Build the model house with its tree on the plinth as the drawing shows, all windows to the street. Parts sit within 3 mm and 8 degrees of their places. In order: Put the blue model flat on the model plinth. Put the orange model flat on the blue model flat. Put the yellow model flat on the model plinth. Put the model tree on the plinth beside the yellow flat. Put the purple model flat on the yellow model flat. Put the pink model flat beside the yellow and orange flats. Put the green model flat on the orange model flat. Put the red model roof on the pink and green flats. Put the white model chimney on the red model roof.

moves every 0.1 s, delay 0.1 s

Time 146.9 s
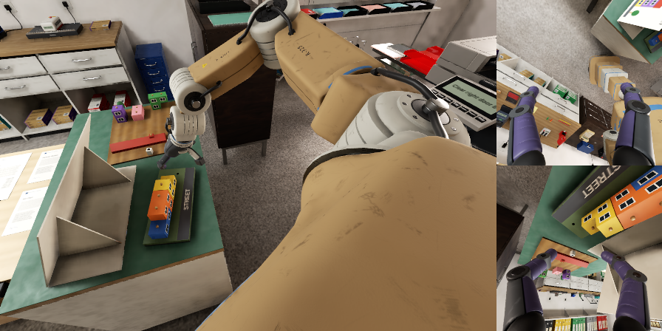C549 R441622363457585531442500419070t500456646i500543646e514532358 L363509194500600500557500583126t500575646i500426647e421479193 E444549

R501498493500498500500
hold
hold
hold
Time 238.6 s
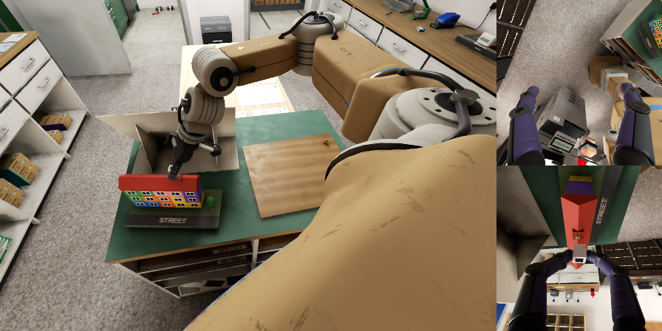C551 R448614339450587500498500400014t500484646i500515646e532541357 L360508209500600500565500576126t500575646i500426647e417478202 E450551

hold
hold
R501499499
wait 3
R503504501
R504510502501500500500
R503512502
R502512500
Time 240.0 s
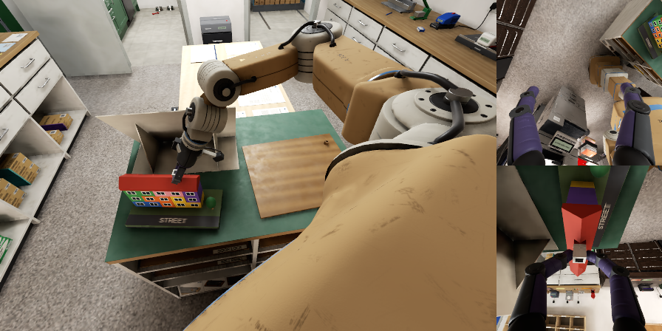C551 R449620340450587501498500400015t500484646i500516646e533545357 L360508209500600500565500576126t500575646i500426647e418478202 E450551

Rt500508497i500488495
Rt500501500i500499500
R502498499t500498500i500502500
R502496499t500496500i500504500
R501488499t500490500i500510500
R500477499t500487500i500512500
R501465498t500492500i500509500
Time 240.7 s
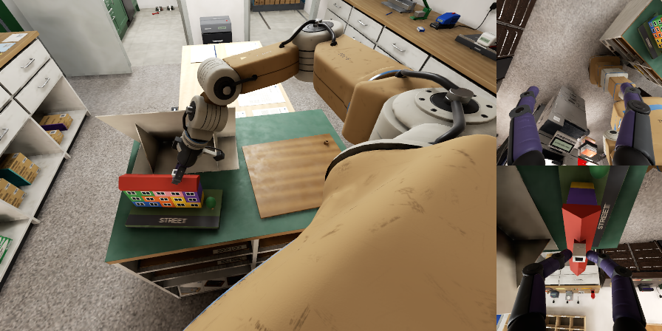C551 R449617340450587501498501400030t500476646i500522647e533542357 L360508209500600500565500576126t500575646i500426647e417478202 E450551

R504457497
R508454496e503473500
R511454495e507472500
R515454493
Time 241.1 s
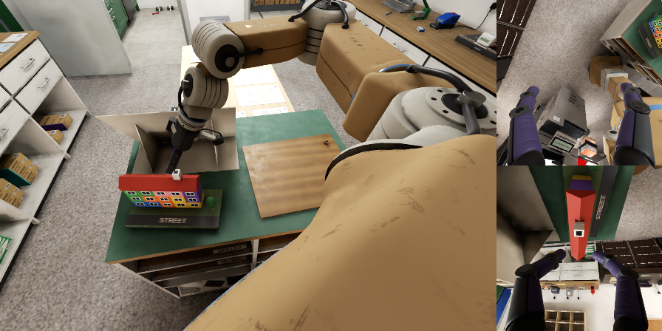C551 R451599339450586501498501400042t500471646i500529647e536532358 L360508209500600500565500576126t500575646i500426647e418478202 E450551

R519459491
R520468491
R518480492
R511490494
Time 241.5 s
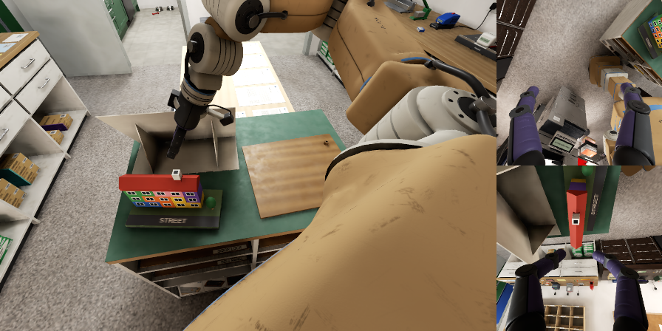C551 R458584336450586502498501400042t500471646i500529647e542525357 L360508209500600500565500576126t500575646i500426647e417478202 E450551

hold
R501498499
hold
hold
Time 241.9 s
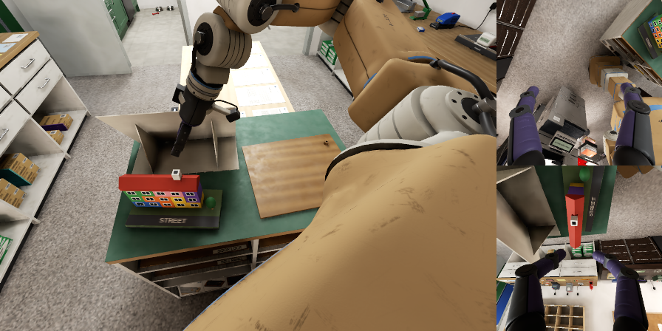C551 R460583335450587501498500400042t500471646i500529647e542524357 L360508209500600500565500576126t500575646i500426647e417478202 E450551

hold
hold
hold
hold
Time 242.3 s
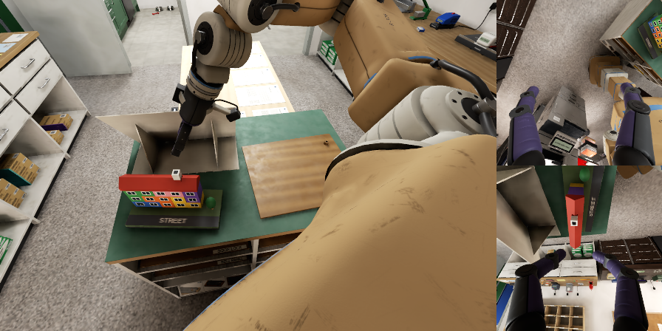C551 R460583335450587501498500400042t500471646i500529647e542524357 L360508209500600500565500576126t500575646i500426647e417478202 E450551

hold
hold
hold
hold
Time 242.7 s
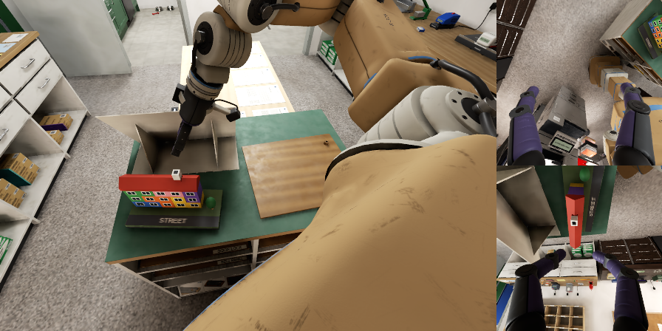C551 R460583335450587501498500400042t500471646i500529647e542524357 L360508209500600500565500576126t500575646i500426647e417478202 E450551

done
